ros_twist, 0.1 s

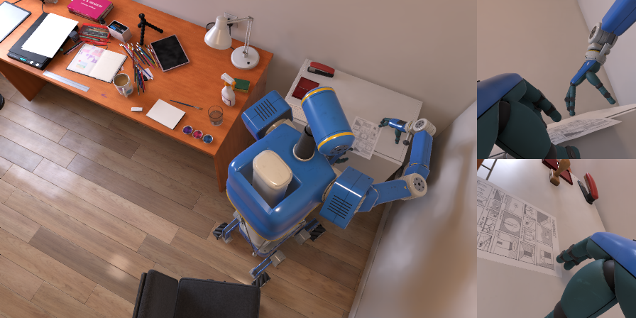R 650 -96 828, 1 1 -100, 9 100 1, 96, tips 15 -12 123, 21 106 124, 4 106 125. L 413 -46 812, 80 -31 -51, -59 -26 -76, 25, tips 15 -19 124, 15 -74 125, 6 -44 74. Base. Camera -474 -287 2389, 25 33 -91, 78 -63 -1

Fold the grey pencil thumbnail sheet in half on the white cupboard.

right_twist: {linear: {x: 0.000, y: 0.000, z: 0.000}, angular: {x: 0.00, y: 0.00, z: 0.00}}
right_gripper: {position: 0.096}
right_thumb: {thumb_x: 0.000, thumb_y: 0.000, thumb_z: 0.000}
right_index: {index_x: 0.000, index_y: 0.000, index_z: 0.000}
right_middle: {middle_x: 0.000, middle_y: 0.000, middle_z: 0.000}
left_twist: {linear: {x: 0.000, y: 0.000, z: 0.000}, angular: {x: 0.00, y: 0.00, z: 0.00}}
left_gripper: {position: 0.024}
left_thumb: {thumb_x: 0.000, thumb_y: 0.000, thumb_z: 0.000}
left_index: {index_x: 0.000, index_y: 0.000, index_z: 0.000}
left_middle: {middle_x: 0.000, middle_y: 0.000, middle_z: 0.000}
cmd_vel: {linear: {x: 0.000, y: 0.000}, angular: {z: 0.00}}
